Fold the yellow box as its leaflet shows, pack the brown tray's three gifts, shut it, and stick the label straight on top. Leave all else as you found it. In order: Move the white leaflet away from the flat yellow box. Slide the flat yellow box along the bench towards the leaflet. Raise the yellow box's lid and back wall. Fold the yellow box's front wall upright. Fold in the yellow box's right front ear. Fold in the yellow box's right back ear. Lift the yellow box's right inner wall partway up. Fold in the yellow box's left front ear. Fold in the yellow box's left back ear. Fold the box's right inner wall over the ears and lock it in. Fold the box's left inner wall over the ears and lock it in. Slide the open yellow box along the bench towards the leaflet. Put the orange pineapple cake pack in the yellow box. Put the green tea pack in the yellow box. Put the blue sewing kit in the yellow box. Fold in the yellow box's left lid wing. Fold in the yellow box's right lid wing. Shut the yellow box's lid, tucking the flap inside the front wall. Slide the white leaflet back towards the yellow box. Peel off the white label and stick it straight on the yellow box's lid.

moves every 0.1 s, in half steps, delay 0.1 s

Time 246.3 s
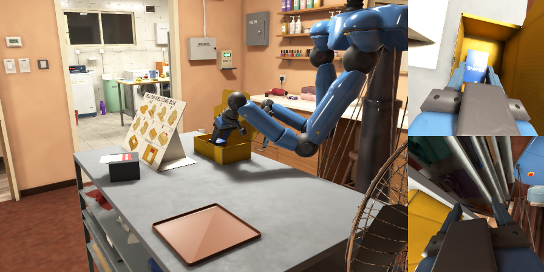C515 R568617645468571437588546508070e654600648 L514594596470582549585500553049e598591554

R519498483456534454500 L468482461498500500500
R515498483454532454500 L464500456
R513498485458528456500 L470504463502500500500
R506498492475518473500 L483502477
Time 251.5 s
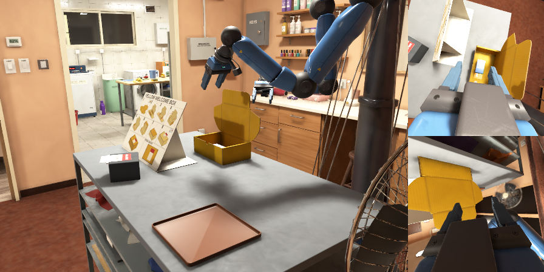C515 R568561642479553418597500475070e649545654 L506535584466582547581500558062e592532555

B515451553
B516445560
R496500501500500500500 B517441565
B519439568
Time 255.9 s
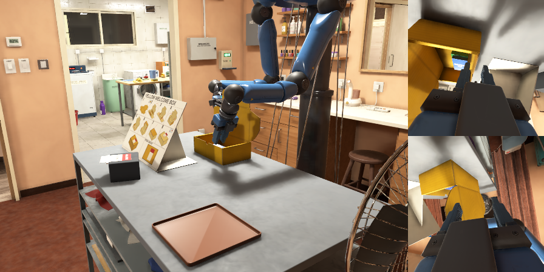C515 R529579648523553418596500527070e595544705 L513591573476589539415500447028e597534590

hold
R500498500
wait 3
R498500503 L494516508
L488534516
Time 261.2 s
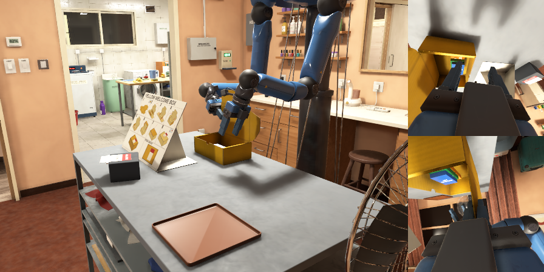C515 R526580621540553425588500548010e574546701 L527578562464593508422475442070e617543599

L606516498511508515500
L603530509521514515500
L600538519525516516500
L599542523527514515500
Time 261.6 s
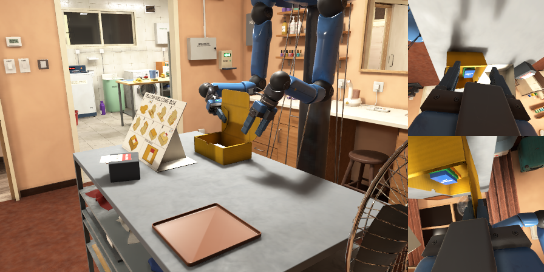C515 R527580621540553425588500548010e574546701 L551582562454587519422471445070e633546609

L598540532528514516500
L595534543534518518500
L562508561542504514500
L518478580550482502500
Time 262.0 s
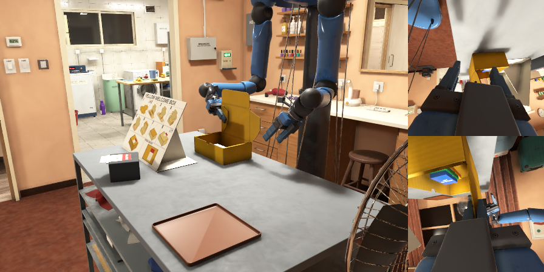C515 R527580621540553425588500548010e574546701 L571589570446572544420473446070e638545617

L479456586551474495500
L452444582546474494500
L460456555532482496500
L485482521
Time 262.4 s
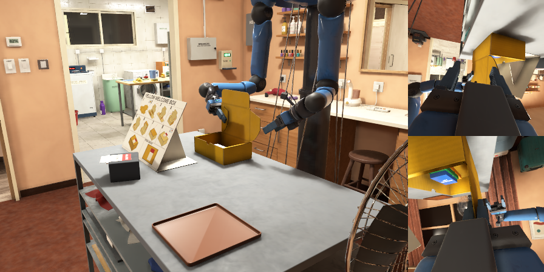C515 R527580621540553425588500548010e574546701 L567581587439556556430495428070e642545623

hold
hold
hold
L487500483502506501500
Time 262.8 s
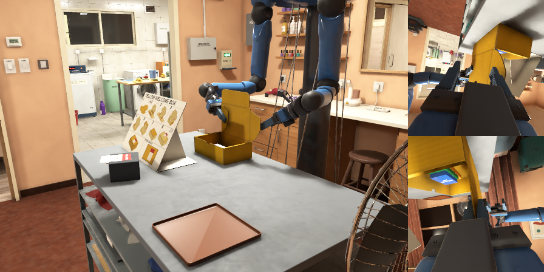C515 R527580621541553425588500548010e574546701 L565579589438553557433500426070e643544624

L475500467502512501500
L461500469500512500500
L453500480500510500500
L450500498500510500500
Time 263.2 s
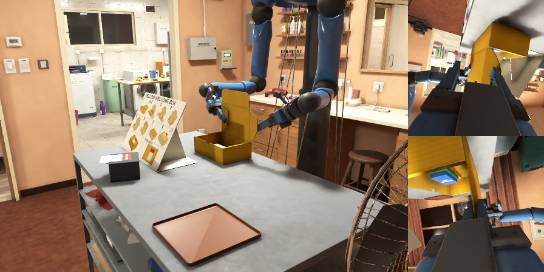C515 R526580621540553425588500547010e575546701 L560579584441553562428500431069e638546615

L452500512500508500500
L458500524500508500500
L465500531500510500500
L476498542500512500500
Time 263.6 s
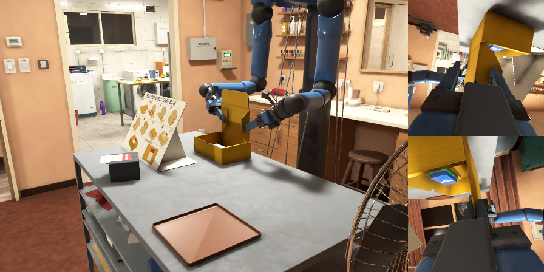C515 R526580621539553425589500546010e575546701 L550579586446553566423500436069e633546608

L484500548499512502470
L481502553
L475504554500502500460
L481502533500500500460
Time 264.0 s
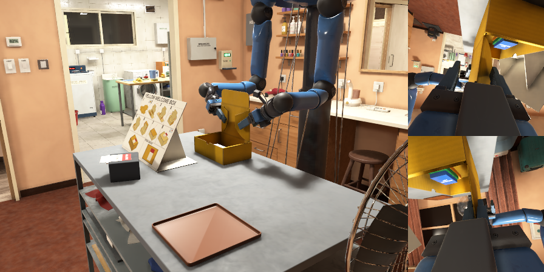C515 R526580622540553425588500548010e574546701 L544579596451553569419500442070e633546609

L488500506500500500460
L492500497502500501472
L495500496502500501466
hold
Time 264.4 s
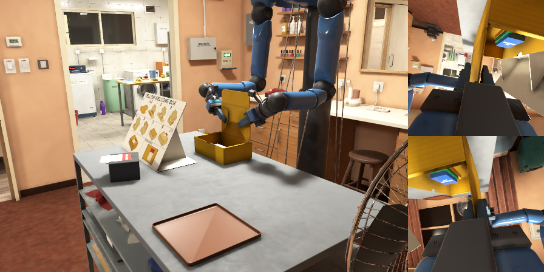C515 R527580622541553426588500548010e574546701 L541579600451553569419500442020e632546609

hold
hold
L500500500500502500534
hold
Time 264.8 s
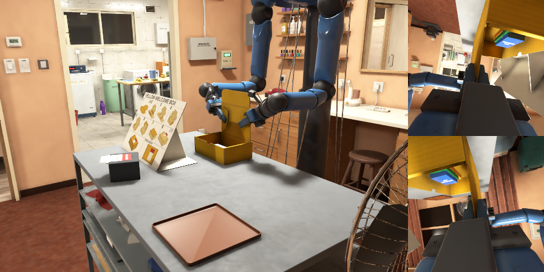C515 R527580621541553426588500548010e574546701 L541579599450552569419500442011e632546609

hold
hold
hold
hold
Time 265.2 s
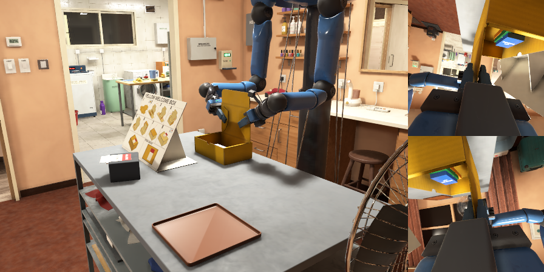C515 R527580621541553425588500548010e574546701 L541580599450552569419500442024e632546609

hold
hold
L500498500
L492498494
L487496488
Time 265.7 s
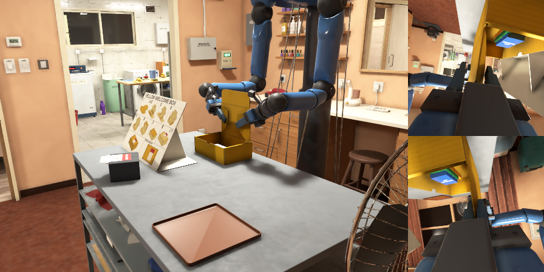C515 R527580621541553426588500548010e574546701 L541580599451552569418500442045e632546608

L501486476
L520476463
L529470457
L529466457
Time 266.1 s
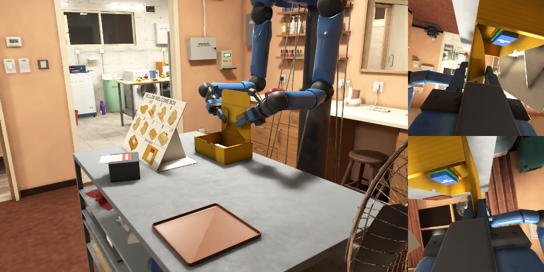C515 R527580621541553426587500549010e574546701 L541577594451552569418500442045e630545606

L528466459
L530466463499498502525
L541456481493490520500
L555446506486482532500
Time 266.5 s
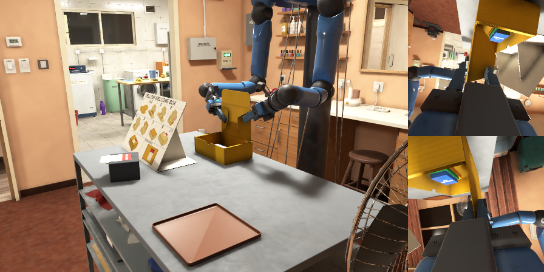C515 R527580621541553426588500548010e574546701 L548569585450552569419499442045e629545604

L560454539492480514500
L553468569502484491500
L526472583507490483500
L496468584511492485500
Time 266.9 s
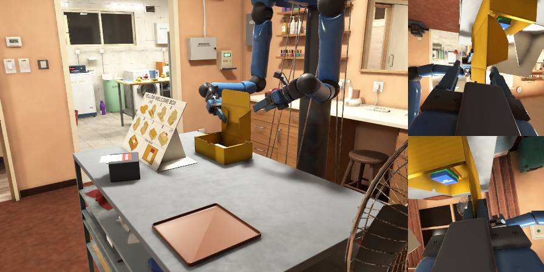C515 R527580621540553425588500548010e574546701 L560560592436551558428488432070e643545621

L466464577513494492500
L450466565512498497500
L464478538507500500500
hold
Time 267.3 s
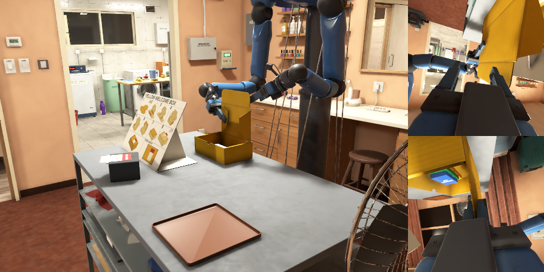C515 R527580621541553426588500548010e574546701 L553552610438551560431500428070e650544623

L499498502
L500500500502500501500
hold
L497496498
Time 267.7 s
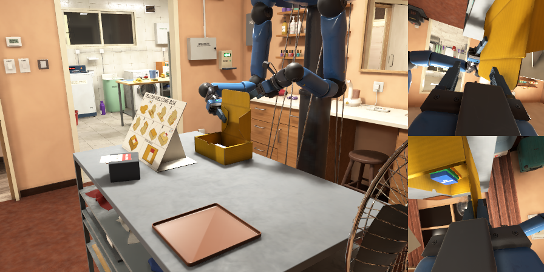C515 R527580621541553426588500548010e574546701 L553551610437550560431500428070e650544623

L481474486498502496500
L463458473495506494500
L456478468492508491500
L459510472490508490500
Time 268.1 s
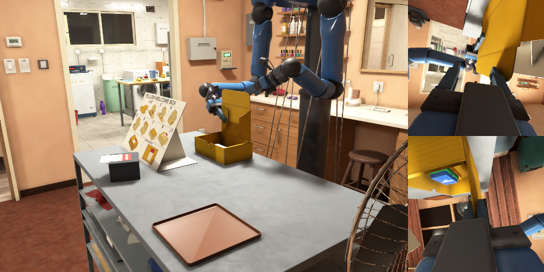C515 R527580621540553425588500548010e574546701 L549546607440552560429500429070e643545617

L466530475487508491500
L474544478485508487500
L477550481485508484500
L480550483485508487494
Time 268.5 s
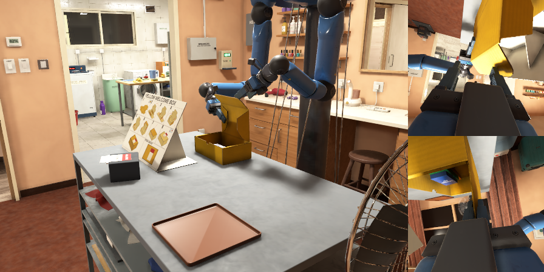C515 R526580621540553425589499546010e575546701 L540552601450564558424500435070e630545607

L486544492490506490500
L496538502495504494500
L501524506
R502500501500498500535
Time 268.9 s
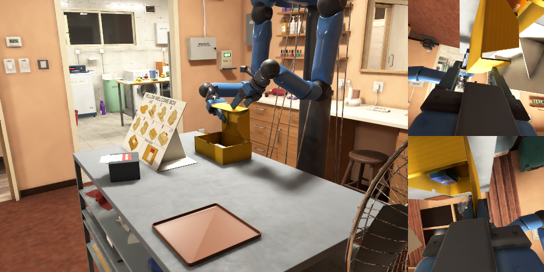C515 R526580621540553425588500547010e575546701 L537559600456570556421499438070e628545606

R501500498500496500500 L505506504
R500500497500494500500
R493500492
R488498493
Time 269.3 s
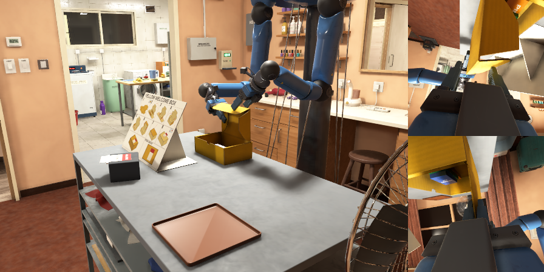C515 R526580621542553426587500549011e573546700 L538560600456570556421499438064e628545607

R481486513
R475472534
R474468543
R475468544
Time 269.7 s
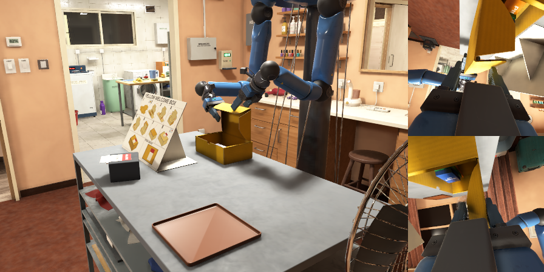C515 R521576625542553426587500550045e570545700 L538560600456570556421499439064e628545607

R476468542
R470476540503500502540
R453514537514502505540 L502504501
R440556531527504507540
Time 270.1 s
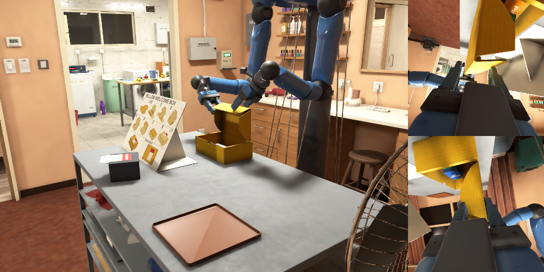C515 R516570634541554427587500549045e568545700 L538560600456570556421499439064e628545607

R452578504535498513540
R471582476537492520500
R474574451540490527500
R471558439537490530500
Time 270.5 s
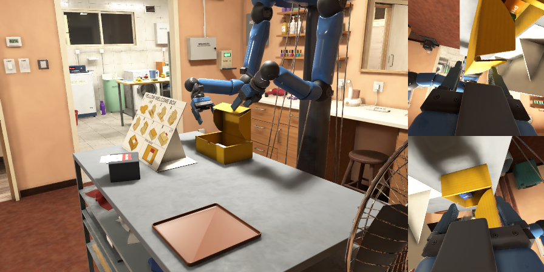C515 R505588634535576446586497551094e558543694 L538560600456570556421499438064e628545607

R481532459522494521500
hold
hold
R499498502
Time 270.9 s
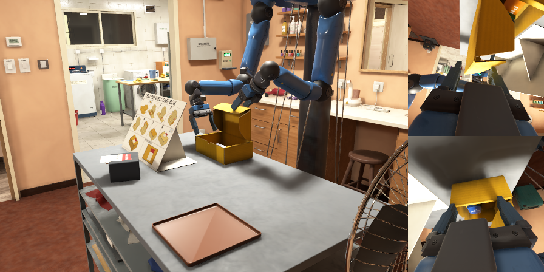C515 R502594626527587458584500554094e556542690 L538560600456570556421500439064e628545607

hold
R502500501
R508510506500502500500
R512518511501504498500
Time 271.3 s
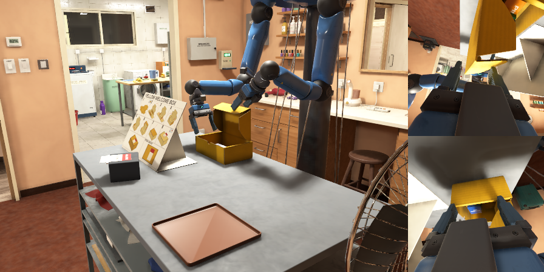C515 R502594627527587458584500554094e557542691 L538560600456570556421500439064e628545607

R508516509501504498500
R502514504
R500512503
R502514501 L497506500
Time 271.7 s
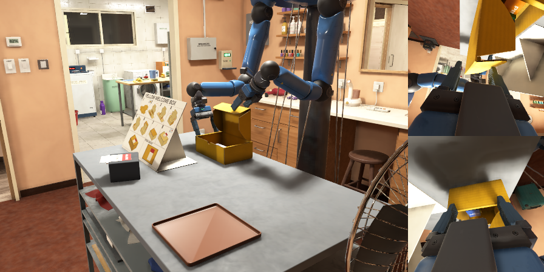C515 R503597628526586457585500552093e558542692 L538560600456570556421499439064e628545607

R502514501 L483518493500504497500
R502514501502500501500 L468528486501506496500
L460534480
L459536478
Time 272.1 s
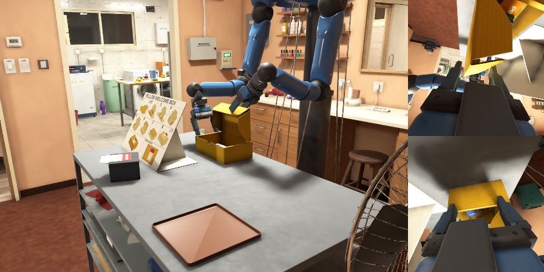C515 R503597628526586457585500552093e558542692 L534563599458571557420500440064e624545605

L464536478500498497500
L467536481501496496500
L464546481505492494500
L461558482506488492500
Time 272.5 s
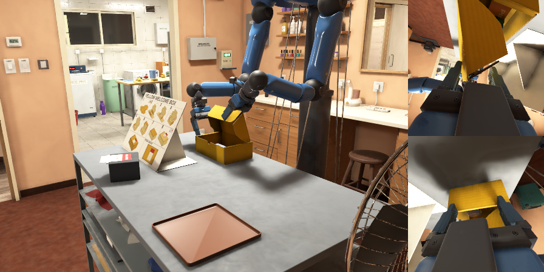C515 R503597628526586456585500552093e558542692 L525571594459571557421503439064e616543600

L465562484508484486500
L471556489509480484500
L482536497505486489500
hold
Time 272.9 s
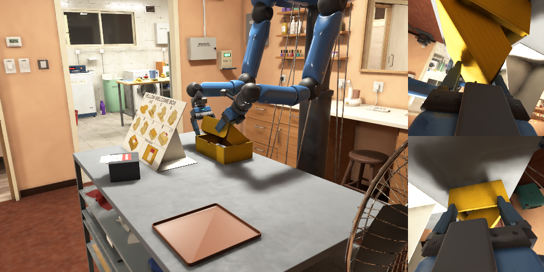C515 R503597628526586457585500552093e558542692 L519581590459571558428514432064e612541597

L498506503
hold
L498508503500498500500
L493516502505490494500
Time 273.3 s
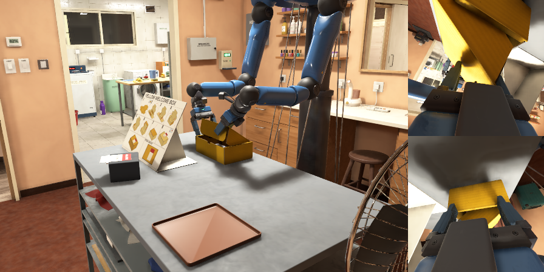C515 R503597628526586457585500552093e558542692 L519583590459571558430516431064e611541597

L486526502508484489500
L486530502508484489500
L487528501504488491507
L480520493497498500500
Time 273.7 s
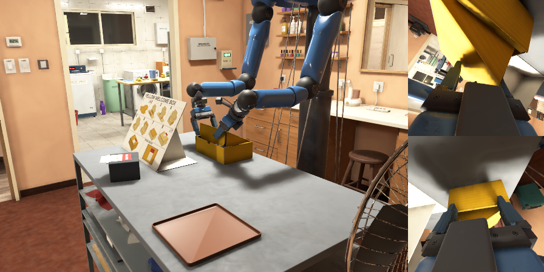C515 R503597628526586457585500552093e558542692 L516587590459570558438526426066e609541596

L472510484490510510500
L463502480485516517500
L460504480487516518500
L466510485488516516500
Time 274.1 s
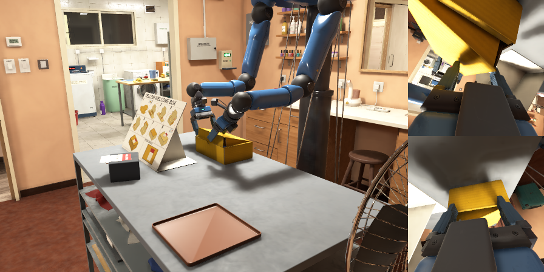C515 R503597628526586456585500552093e558542692 L510588587460571558430517431072e603538593

L474516491489514515500
L484522495491512513500
L488522496493510510500
L486522495494508505500
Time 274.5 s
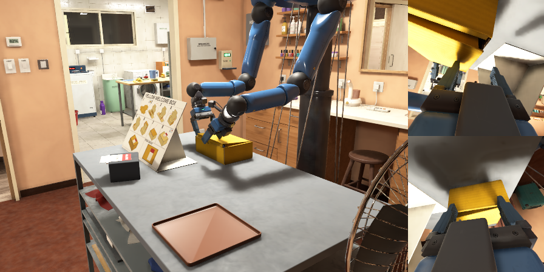C515 R503597629526586457585500552093e558542692 L506592585459571558422505438072e598535590

L483518490494506505500
L489512492
hold
hold
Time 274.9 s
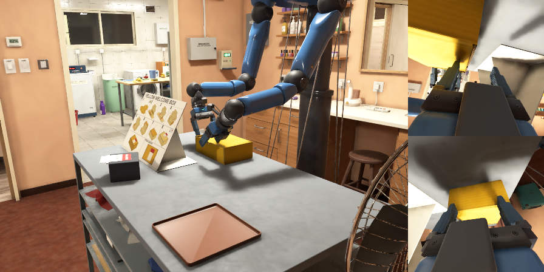C515 R503597629526586457585500552093e558542692 L504594584459571557419501441072e595533588

hold
R501496498 L497486498
R501480498 L497470498
R500466500 L497460500
R495462504501496506460 L500462503496504502473
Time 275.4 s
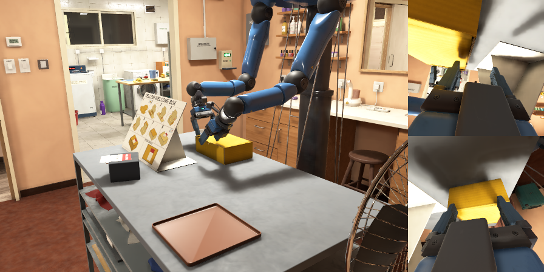C515 R503595628526586457585500552094e558543692 L503591584459571557419501441072e596534589

R461472513504480525460 L492476507475516507500
R423484523506460546460 L478492509453530510500
R404488526506452556460 L470498510442538512500
R402490525507452558473 L467500508439540512500
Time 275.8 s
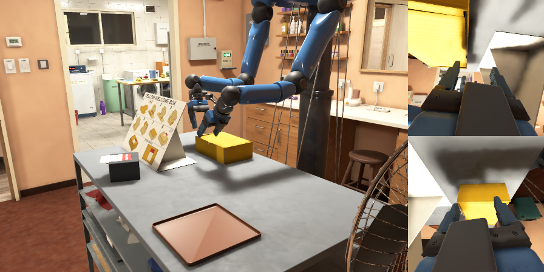C515 R492589632512592464571518569065e555541690 L500586585463582544411483457056e594534593

R412488522509454559500 L470498507441538513500
R423488520509456562500 L471494506441538513500
R430488518511458563500 L472492507442538512500
R432486515513458564500 L468490509442538512500
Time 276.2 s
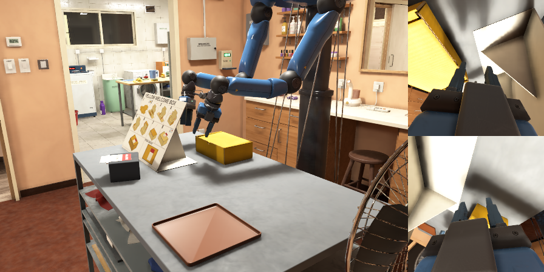C515 R475587636485594469535534587045e554541691 L494585586464591518407465493045e592534598

R433484513513458564500 L465490507442540512500
R433486513514458562500 L464492506441540513500
R426484513514458562500 L462492507441538513500
R421480516515458561500 L464490508441536513500
